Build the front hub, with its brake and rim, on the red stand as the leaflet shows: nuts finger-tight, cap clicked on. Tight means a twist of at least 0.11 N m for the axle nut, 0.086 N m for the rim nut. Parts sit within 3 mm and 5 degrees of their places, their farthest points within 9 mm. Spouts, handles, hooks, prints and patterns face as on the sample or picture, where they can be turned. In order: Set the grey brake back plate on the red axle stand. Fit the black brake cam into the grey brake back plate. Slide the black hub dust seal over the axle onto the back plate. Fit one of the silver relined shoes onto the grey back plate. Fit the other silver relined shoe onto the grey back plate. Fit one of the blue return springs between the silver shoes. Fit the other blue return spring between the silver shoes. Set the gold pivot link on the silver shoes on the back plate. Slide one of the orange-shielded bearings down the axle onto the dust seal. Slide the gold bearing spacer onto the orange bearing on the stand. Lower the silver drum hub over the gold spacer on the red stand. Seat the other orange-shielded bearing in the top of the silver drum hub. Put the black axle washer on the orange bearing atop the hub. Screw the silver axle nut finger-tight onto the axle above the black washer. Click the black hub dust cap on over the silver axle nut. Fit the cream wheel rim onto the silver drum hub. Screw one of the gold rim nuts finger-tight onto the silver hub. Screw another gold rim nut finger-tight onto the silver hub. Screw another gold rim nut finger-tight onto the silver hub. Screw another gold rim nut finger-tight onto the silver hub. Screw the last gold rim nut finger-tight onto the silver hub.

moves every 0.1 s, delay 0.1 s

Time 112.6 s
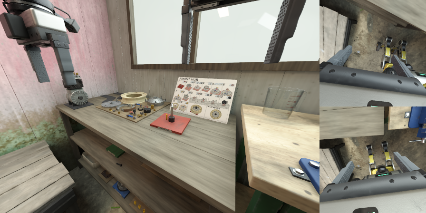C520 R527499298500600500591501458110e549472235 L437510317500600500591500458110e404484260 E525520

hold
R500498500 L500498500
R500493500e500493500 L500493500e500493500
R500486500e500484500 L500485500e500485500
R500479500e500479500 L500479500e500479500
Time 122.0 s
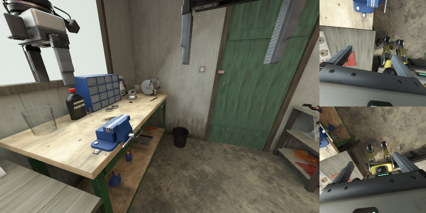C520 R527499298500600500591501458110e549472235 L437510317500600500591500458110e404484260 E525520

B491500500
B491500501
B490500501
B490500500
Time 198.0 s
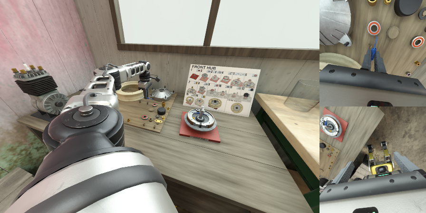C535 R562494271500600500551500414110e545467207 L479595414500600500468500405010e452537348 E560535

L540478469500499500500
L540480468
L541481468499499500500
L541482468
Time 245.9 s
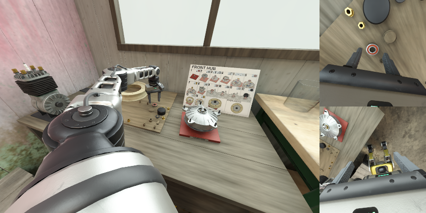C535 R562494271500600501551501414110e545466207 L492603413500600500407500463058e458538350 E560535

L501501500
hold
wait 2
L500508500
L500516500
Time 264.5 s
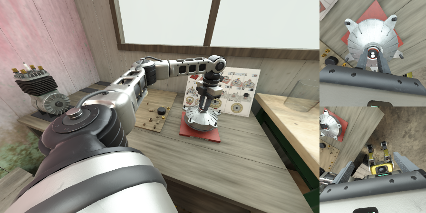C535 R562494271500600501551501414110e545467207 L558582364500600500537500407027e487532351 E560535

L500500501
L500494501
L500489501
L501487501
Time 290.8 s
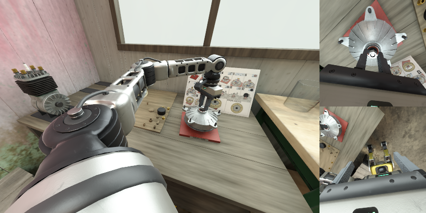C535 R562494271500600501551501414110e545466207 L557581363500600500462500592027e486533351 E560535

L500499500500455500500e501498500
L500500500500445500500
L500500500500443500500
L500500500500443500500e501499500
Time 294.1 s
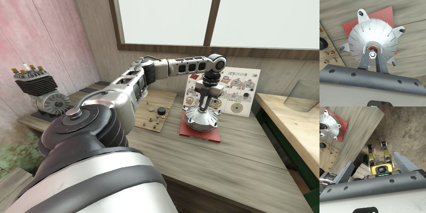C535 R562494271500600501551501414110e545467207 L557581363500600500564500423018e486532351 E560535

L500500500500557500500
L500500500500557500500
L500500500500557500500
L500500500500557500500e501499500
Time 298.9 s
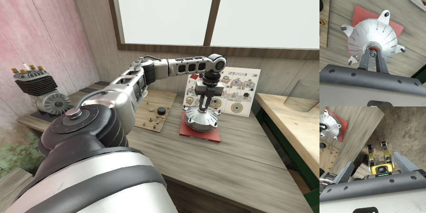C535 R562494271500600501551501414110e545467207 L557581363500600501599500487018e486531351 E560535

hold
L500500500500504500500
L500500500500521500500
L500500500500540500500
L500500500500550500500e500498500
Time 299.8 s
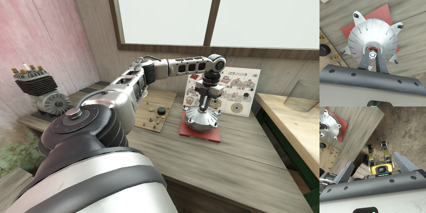C535 R562494271500600501551501414110e545467207 L557581363500600500554500416018e486531351 E560535

L500500500500552501500e499498499
Re500500500 L500500500501552501500
L500500500501552500500
L500500500500552500500
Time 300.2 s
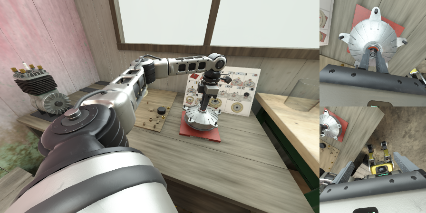C535 R562493271500600501551501414110e545467207 L557580363500600500481500402018e486530351 E560535

L500500500500552500500
L500500500501552500500
L500500500500552500500
L500500500500553500500
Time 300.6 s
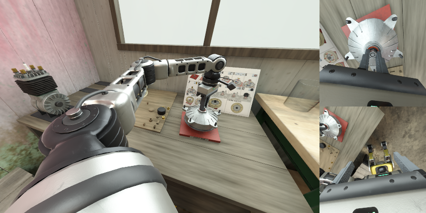C535 R562494271500600500551501414110e545467207 L557581363500600500419500442018e486532351 E560535

L500500500501553500500e500498500
L500500500501552500500
L500500500500552500500
L500500500500552500500
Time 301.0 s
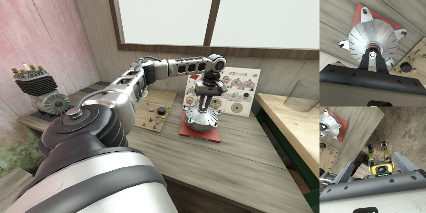C535 R562494271500600501551501414110e545467207 L557581363500600500401500515018e486532351 E560535

L500500500501552500500e500498500
L500500500500552500500
L500500500500548500500
L499500500500531500500
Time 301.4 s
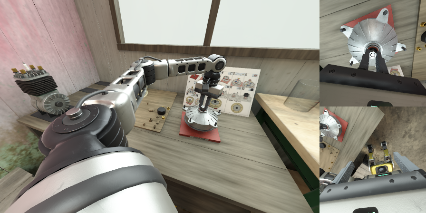C535 R562494271500600501551501414110e545467207 L557581363500600500438500579018e486532351 E560535

L499500500500512500500
hold
hold
L500500500500500500510
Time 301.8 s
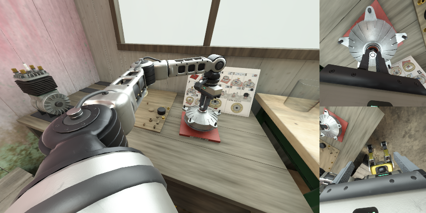C535 R562494271500600501551501414110e545467207 L557581363500600500462500593018e486532351 E560535

L500500500500500500509
hold
hold
L500500500500487500500
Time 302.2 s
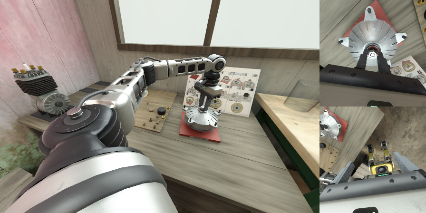C535 R562494271500600501551501414110e545467207 L557581363500600500463500593027e486532351 E560535

L500500500500465500500
L500500500500449500500e501498500
L500500500500444500500
L500500500500443500500
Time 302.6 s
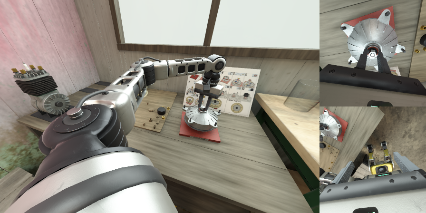C535 R562494271500600500551500414110e545467207 L557581363500600500420500561027e486532351 E560535

L500501500500443500500
L500500500500443500500e501498500
L500499499500443500500
L500499499500442500500
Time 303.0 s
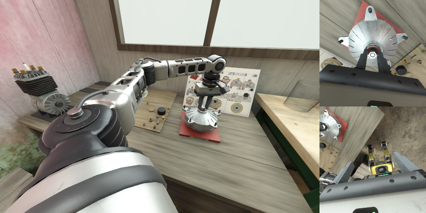C535 R562494271500600501551501414110e545467207 L557582363500600500402500482027e486533351 E560535

L500501500500442500500e501500500
Re500503501 L500501501500443500500
L500500500500443499500e499498500
L500500500500443499500
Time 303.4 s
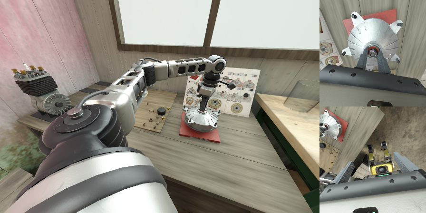C535 R562494271500600501551501414110e545466207 L557582363500600501448500415027e486532351 E560534

L500499500500443500500
L500500500499443500500
L500500500500443500500e501499500
L499500500500442500500
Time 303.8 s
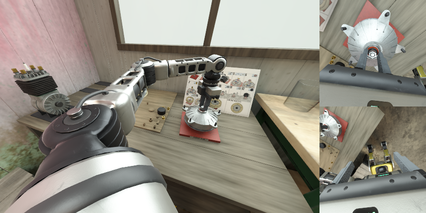C535 R562494271500600500551501414110e545467207 L557581363500600500529500404027e486532351 E560535

L500500500500442499500e499497500
L500500500500443499500
L500500500500443500500
L500500500500455500500
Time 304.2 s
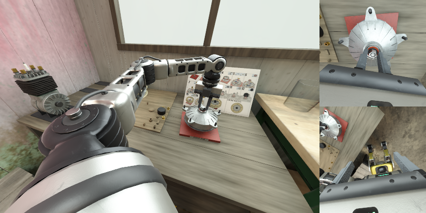C535 R562494271500600501551501414110e545466207 L557581363500600501590500457027e486531351 E560535

L500500500500478500500
L500500500500494500500
hold
L500500500500500500473
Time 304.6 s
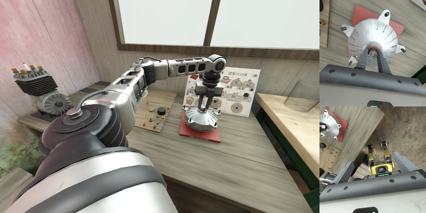C535 R562494271500600501551501414110e545467207 L557581363500600500599500487027e486532351 E560535

hold
hold
hold
L500500500500513500500
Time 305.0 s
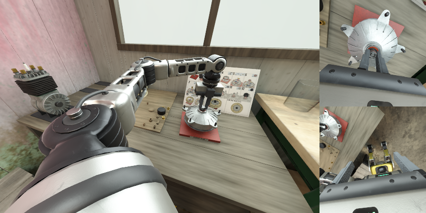C535 R562494271500600501551501414110e545466207 L557581363500600500599500487018e486532351 E560535

L500500500500534500500e500498500
L500500500500549500500
L500500500500554500500
L500500500500555500500
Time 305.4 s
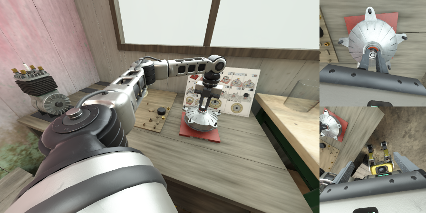C535 R562494271500600501551501414110e545466207 L557582363500600500580500439018e486532351 E560535

L500500500500555500500e501499500
L500500500500555501500
L500500500500555501500
L500500500500556500500
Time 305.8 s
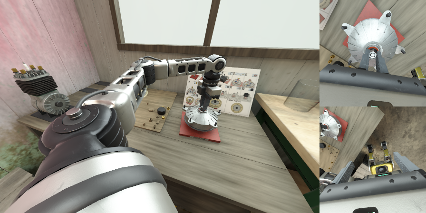C535 R562494271500600501551501414110e545466207 L557581363500600500521500402018e486532351 E560535

L500500500500556500500e500499500
L500500500501555500500
L500500500501555500500
L500500500500555501500
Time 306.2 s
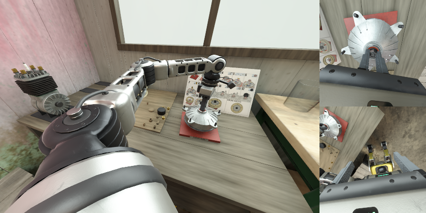C535 R562494271500600501551501414110e545466207 L557582363500600500444500417018e486532351 E560534

L500500500501555500500e500498500
L500500500501555500500
L500500500500555500500
L500500500500544500500
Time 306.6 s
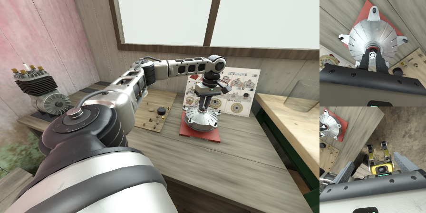C535 R562494271500600501551501414110e545466207 L557582363500600500400500492018e486532351 E560535

L500500500500523500500
hold
hold
L500500500500511500500
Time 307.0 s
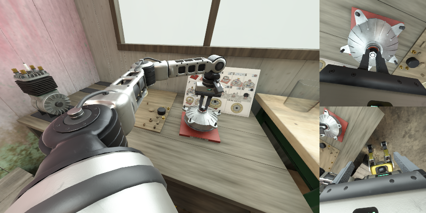C535 R562494271500600501551501414110e545466207 L557582363500600500403500523018e486533351 E560535

L500500500500521500500
L500500500500516500500
L500500500500506500500e500497500
hold
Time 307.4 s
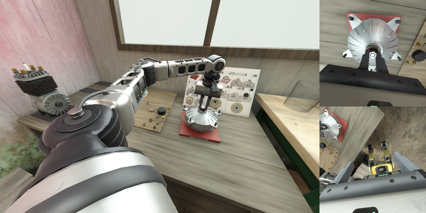C535 R562494271500600501551501414110e545467207 L557582363500600500409500542018e486533351 E560535

hold
L500500500500512500500
L500500500500521500500
L500500500500516500500
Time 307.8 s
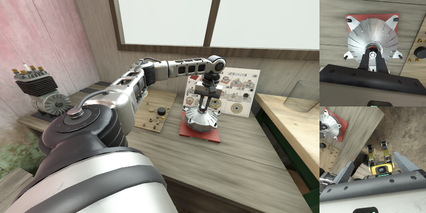C535 R562495271500600501551501414110e545466207 L557582363500600500412500548018e486533351 E560535

hold
hold
L499500499500503500510
L499500499500503500509
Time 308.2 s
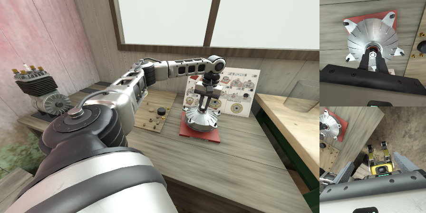C535 R562495271500600501551501414110e545466207 L557582363500600500419500558018e486533351 E560535

hold
hold
L500499501
L500494501
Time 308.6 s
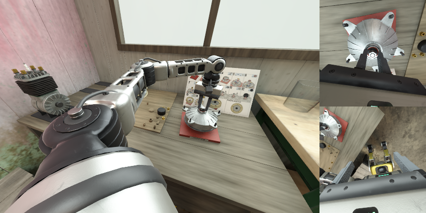C535 R562495271500600501551501414110e545466207 L557582363500600500420500560027e486533351 E560535

L499488501501499500540
L491484504501496500540
L481484511500493500525
L467488518499488500500
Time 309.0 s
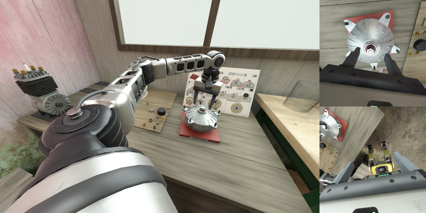C535 R562495271500600501551501414110e545466207 L554577365500600501418500557073e485532351 E560535

L456493524500484500500
L451501526500482500500
L452508526500482501500
L454516526500482501500
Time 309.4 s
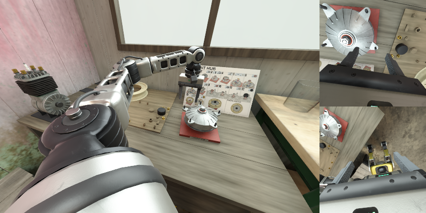C535 R562495271500600501551501414110e545466207 L536575374500600500407500537073e471532352 E560535

L455523525500483500500
L457529523500485500500
L461533521500486501500
L465535519500487501500
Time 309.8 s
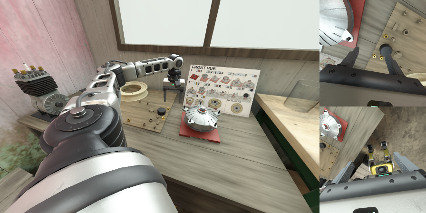C535 R562495271500600501551501414110e545466207 L517586385500600500401500514073e456535349 E560535

L469535517500488500500
L476528513500491500500
L484520508500494500500
L493510504
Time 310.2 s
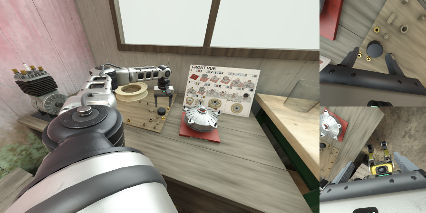C535 R562495271500600501551501414110e545466206 L506599391499600500400499498073e450537347 E560535

hold
L500500500
hold
L500501500
L499510500
L499519500
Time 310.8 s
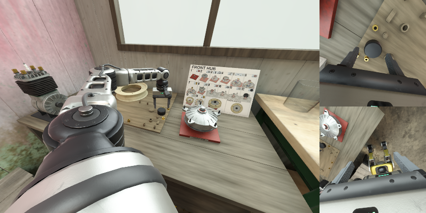C535 R562495271500600501551501414110e545466207 L504601392500600500400500497073e449537347 E560535

L500521500
L500518501
L500511501
L500504500501500500500
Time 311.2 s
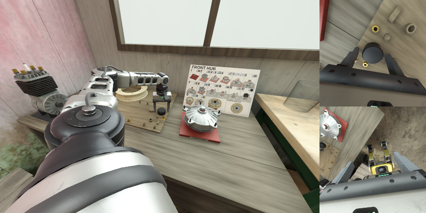C535 R562495271500600501551501414110e545466207 L504609392499600500400499496073e450538347 E560535

hold
hold
hold
L500500500500500500460
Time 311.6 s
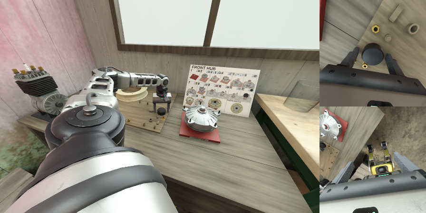C535 R562495271500600501551501414110e545466207 L504610392499600501400499496073e450538347 E560535

L500500500500500500460
L500500500500500500460
L500500500500500500490
L500500500500500500490
L500500500500500500490
L500496500
L500489500
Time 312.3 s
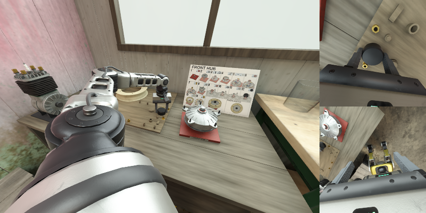C535 R562495271500600501551501414110e545466207 L504610392499600501400500496055e450538347 E560535

L503481498
L508476496
L516472492
L525468487
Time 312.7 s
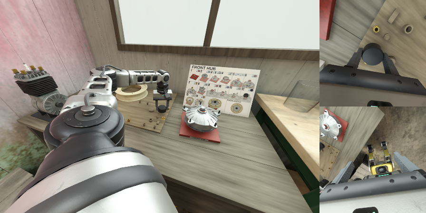C535 R562495271500600501551501414110e545466207 L505603391500600501400500496055e449537347 E560535

Re500501500 L530465483e515493505
L533465482
L535466481
L536470480
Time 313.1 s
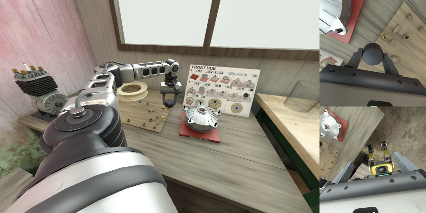C535 R562494271500600501551501414110e545466207 L517588385500600501400500497055e455535349 E560535

L538473480
L540477478
L542483477e535491503
L544489476e535491501
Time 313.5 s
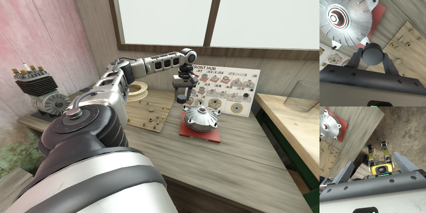C535 R562494271500600501551500414110e545466207 L531577377499600501400499497055e467532351 E560535

L543495477
L540500478
L533505482
L521508489
